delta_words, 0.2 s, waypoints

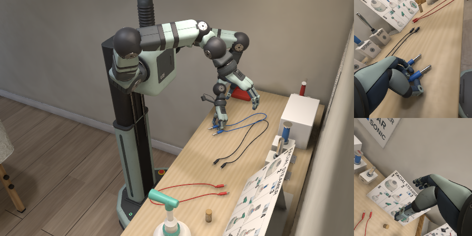R 191 622 889, 0 100 0, 88 0 -47, 81, tips 13 -10 103, 18 89 104, 3 90 105, -11 90 102. L 159 1074 1292, -30 95 -13, -41 -1 91, 13, tips 14 -22 90, 15 -57 91, 5 -37 62, -8 -34 55. Base. Camera 1073, -2 61 79, 100 4 0

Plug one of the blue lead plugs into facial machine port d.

R right 1 away 1 L down 6 away 1 tipaway 0 close 1t500500500i500501500m500500500r500500501
